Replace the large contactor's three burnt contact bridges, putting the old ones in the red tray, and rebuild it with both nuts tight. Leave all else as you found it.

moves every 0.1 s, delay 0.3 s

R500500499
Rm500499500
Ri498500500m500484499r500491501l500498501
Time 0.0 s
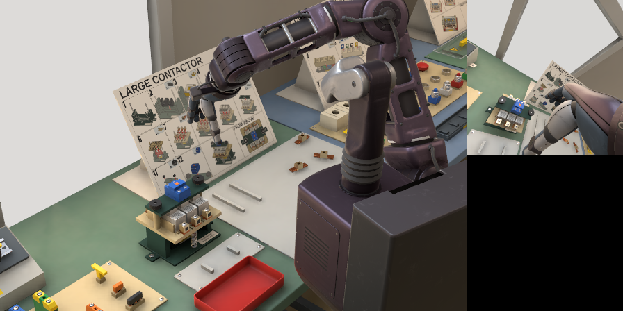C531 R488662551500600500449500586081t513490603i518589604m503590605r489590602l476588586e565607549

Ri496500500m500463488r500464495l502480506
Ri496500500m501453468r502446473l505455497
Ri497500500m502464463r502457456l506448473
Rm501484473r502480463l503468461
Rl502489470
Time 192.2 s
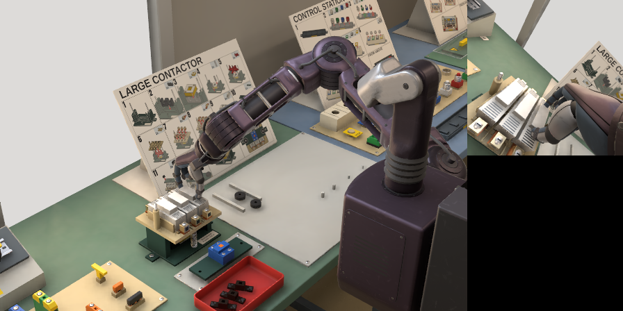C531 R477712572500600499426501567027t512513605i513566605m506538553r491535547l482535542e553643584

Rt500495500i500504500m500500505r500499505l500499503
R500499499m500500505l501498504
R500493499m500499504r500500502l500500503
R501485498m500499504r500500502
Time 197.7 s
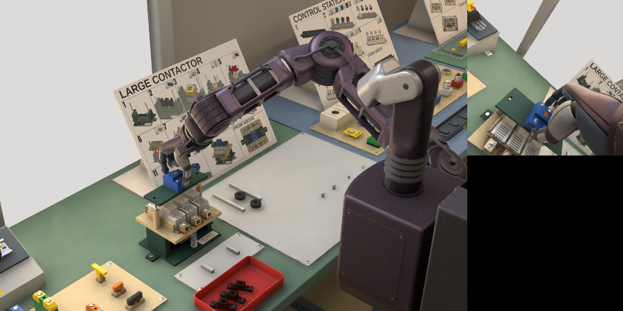C531 R471700566500600500426500567025t513514604i513565605m506537553r491536547l482535543e549638577

Rt502520496i502480495
Rt502519496
Ri501481496
Rt501518496i501482496
R501500499501501501500
R502501498t501517497i502483497
R502503498t501516497i502484497
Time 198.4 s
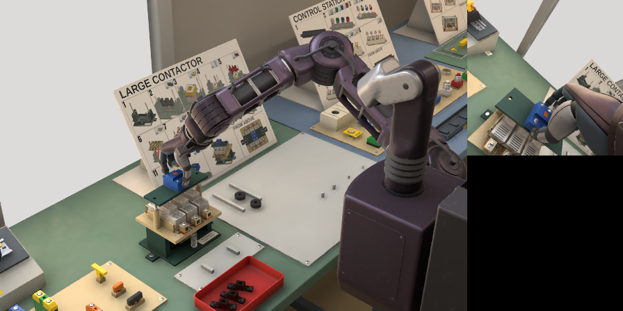C531 R471700566500600500426500567025t513514604i513564605m506537553r491536547l482535543e549638577

R501504498
R500505499
R500506499t501517497
R500506499t501518497i502482497
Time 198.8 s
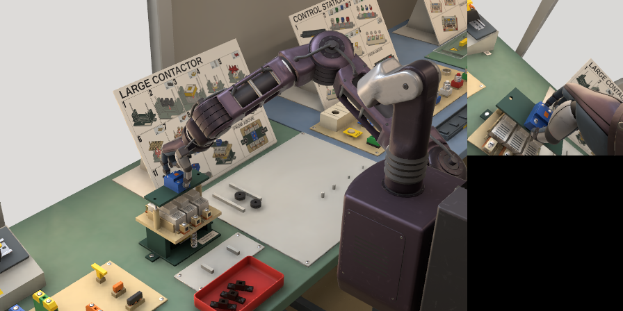C531 R472701566499600500427499568025t513513604i513565605m506537553r491536547l482535543e549638577

R500505498i502482496
R500504498
R501505499t501517497i502483496
R501505499
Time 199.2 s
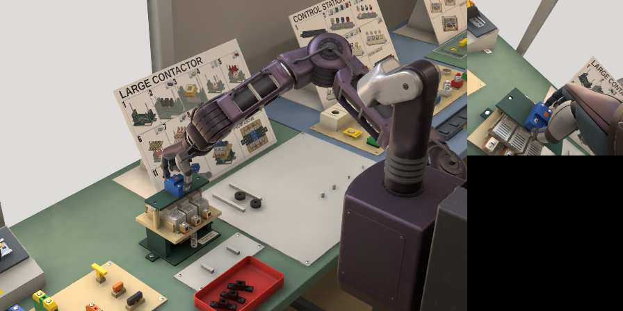C531 R471704566499600500427499568025t513514604i513565606m506537553r491536547l482535543e548640578

R500505499
Rt501520496i501481496
Rt502522495i502480495
hold
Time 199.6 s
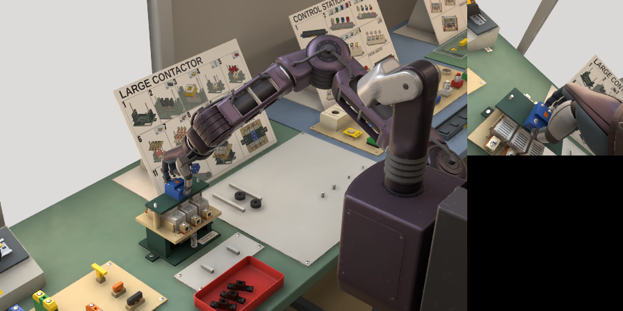C531 R472706566499600500427499568025t513513605i513564605m506537553r491536547l482535543e548641578

Rt502520496
Ri502481496
hold
hold
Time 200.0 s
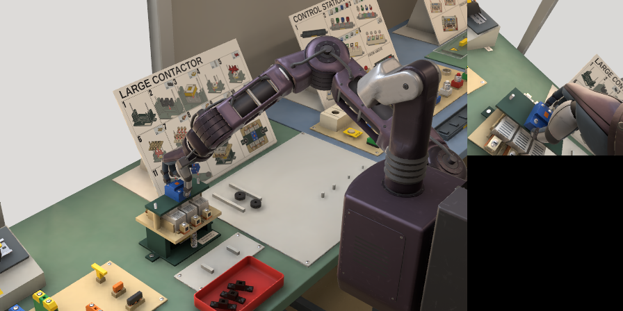C531 R471706566499600500427499568025t513513605i513564605m506537553r491536547l482535543e548641578

Rt501510499i501491499
R500499499t500499500i500499500
Rt500498500i500502500
Rt500496500i500504500
Rt500491500i500510500m500499502r500500501l500500501
Ri500508500m500500505r500497503l501498502
Rt500495500m500499507r500499504l500499504
R501499499r500498504l500499503
R501494499m500500504r500500505
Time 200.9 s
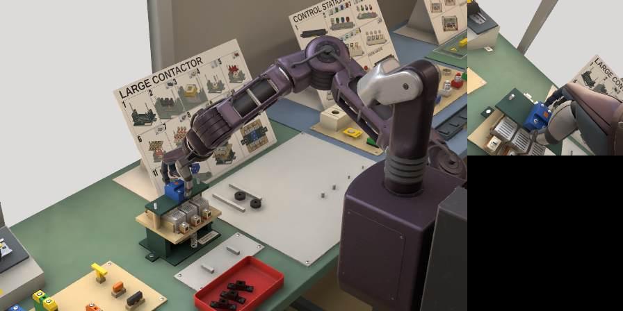C531 R471706566499600500427499568036t513506605i513572606m506537554r492536547l482535543e548641578

R501488499t500503500i500497500m500500503r500499505l501499504
R501484500t500510500i500496500
R504485502500499500500i500496500
R511492511500496500500t500503500i500496500e516494509
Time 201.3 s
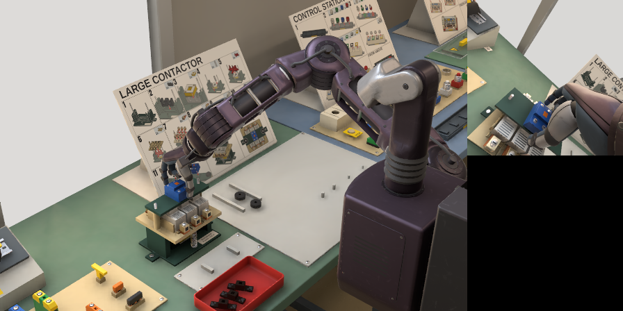C531 R472705566499600500427499568040t513503605i513575606m506536561r492534553l482533547e548640578

R520502521500493500500t500502500i500496500e525499519
R529511532500489500500i500495500e536506529
R535517539500486499500t500503500r500500499e545513534
R539522543500485499500t500501500e550518534
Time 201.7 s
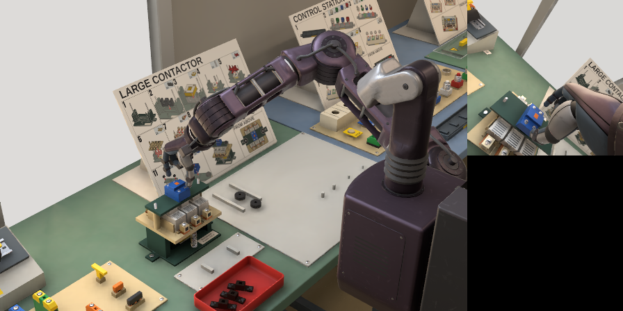C531 R474701569499600500424499566029t513511605i513570606m506536562r492533556l482532550e554638582

R539524543500485499500e551521530
R538528541500485500500e549524525
R535531539500486500500e546532522
R530536533500488499500e536534517
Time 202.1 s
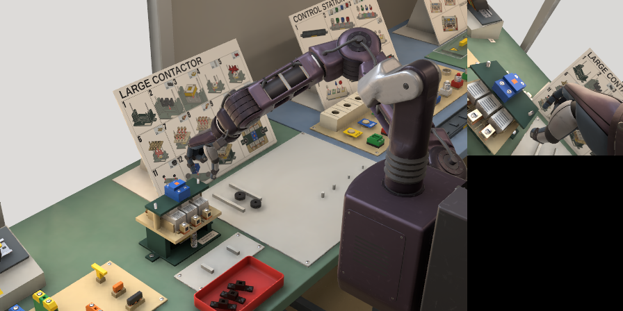C531 R489708585499600500414499550026t513513605i513566606m506536562r492533555l482532550e573645594

R524538527501490499500
R514534516501494500500
R507526507
R502514501500499500500e503514503
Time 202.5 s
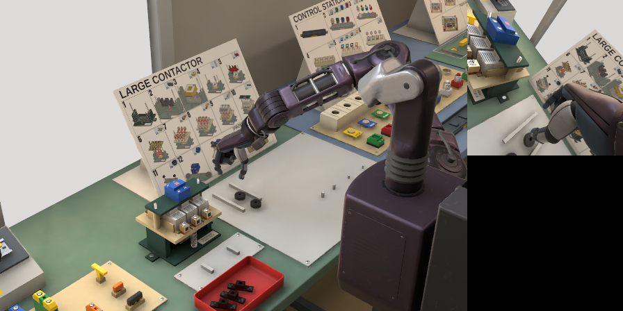C531 R502721600500600500406500534026t513513605i513565606m506536562r492533555l482532550e588657601

Re502506501
R500500499
hold
hold
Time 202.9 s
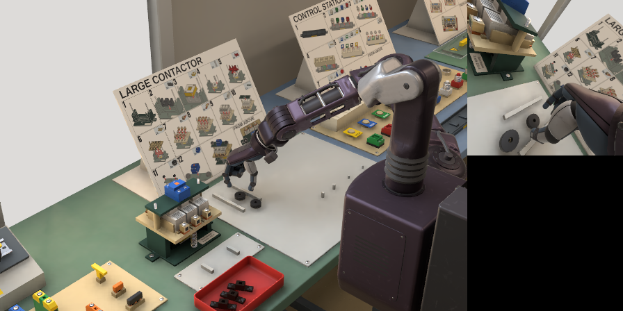C531 R505730603500600500404500529026t513513605i513565606m506536562r492533555l482532550e590662603

hold
R500506499
R500512498500501500500t500506500i500494500
R500515498t500512500i500488500
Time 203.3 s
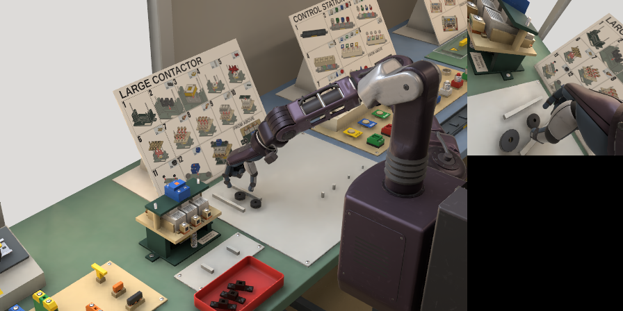C531 R505730603500600500404500529026t513513605i513565606m506536562r492533555l482532550e590662602

R500513498t500512500i500488500
R500508499t500503499i500497499
R500503499t501507498i501492498m500500499l500501499
Rt501513496i502486496m500500497r500500498l500500498
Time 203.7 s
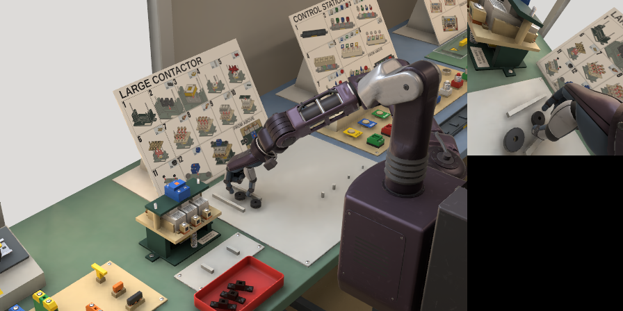C531 R505736603500600500405500530012t513522605i513556606m506536562r492533555l482532550e589665603

Rt501517495i502484495l501500498
Rm500500497r500500497l501500498
Ri502485495m500500497l501500498
Rr500500498l500500498
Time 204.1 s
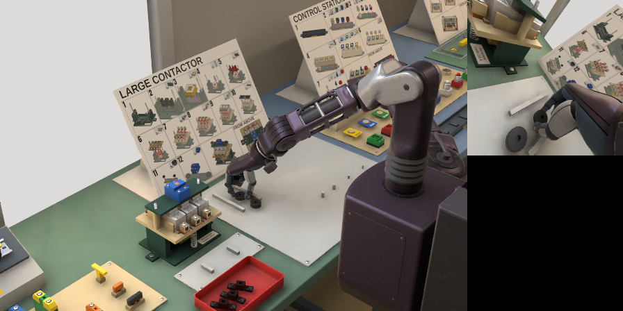C531 R505736603500600500405500530010t513523604i513554605m506536560r492533554l482533549e589665603

Rm500500497r500500498l500500498
hold
Rt502516495m500500497r500500498l500500498
hold
R500496499
R499488498500499500500m500501499r500501498l500501499
R496475495500495500500
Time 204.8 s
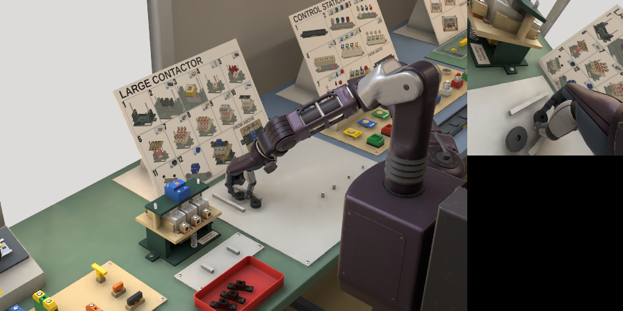C531 R505736603500600500405500530010t513523604i513554605m506536555r492533550l482533545e589665603

R492462490500488500500
R486454483501478500500
R479453475501467499500
R474456469500459499500
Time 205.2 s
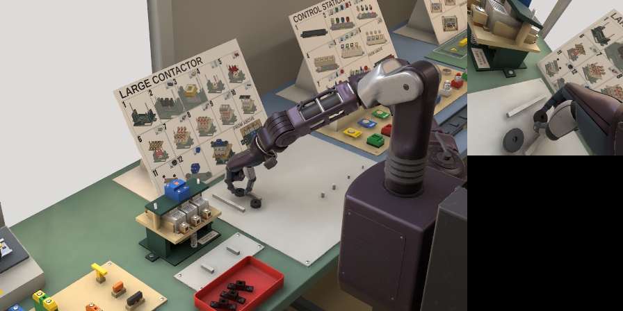C531 R504730602500600500403500526010t513523604i513554605m506537553r492534548l482534544e589661602

R472462467499455500500m500501499r500501499l500501499
R472466467499455500500
R472469467500455500500e454505489
R475474469500460500500e453501485
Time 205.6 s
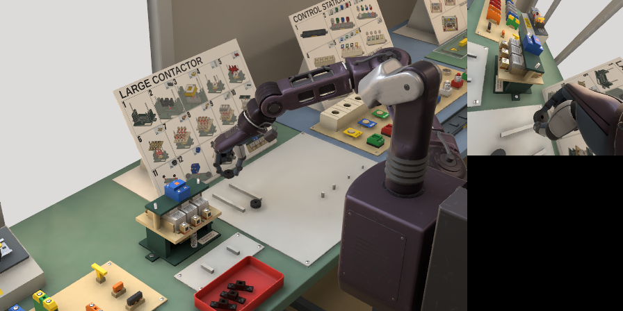C531 R496712593501600501402501480010t513523604i513554605m506537553r492534548l482534544e581658601

R479481474500466501500i502484495r499501500
R487492482500477500500
R493501490500487500500
R497505495500494500500
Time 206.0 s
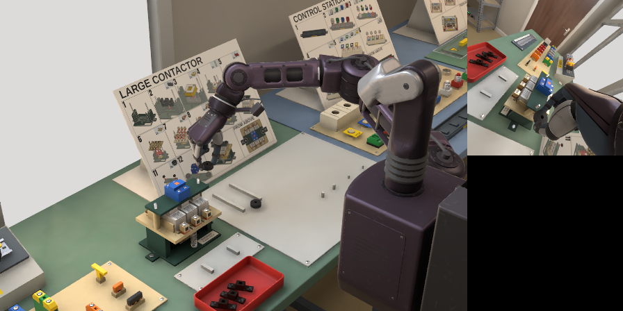C531 R485701581501600500429501430011t513523604i513554605m506538552r492535547l482535543e563660596

hold
R500501499
hold
hold
